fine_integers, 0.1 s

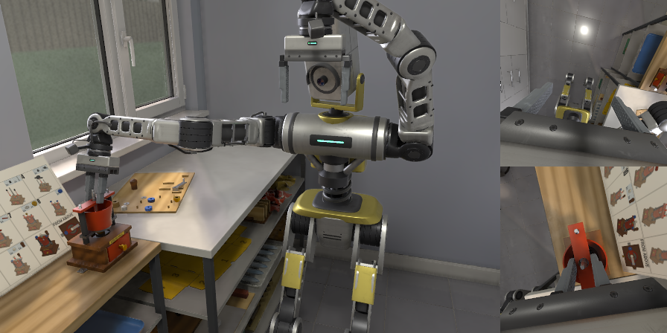R 410 -600 182, 35 0 -94, 1 -100 1, 27. L 403 13 485, 0 0 -100, 0 -100 0, 110. Base. Camera 1202 189 624, -88 -35 -33, -36 93 -3
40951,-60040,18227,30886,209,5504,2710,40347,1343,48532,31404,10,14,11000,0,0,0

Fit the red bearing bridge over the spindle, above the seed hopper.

40873,-60102,17827,30889,203,5507,0,40349,1342,48529,31405,9,14,11000,-17,1,0
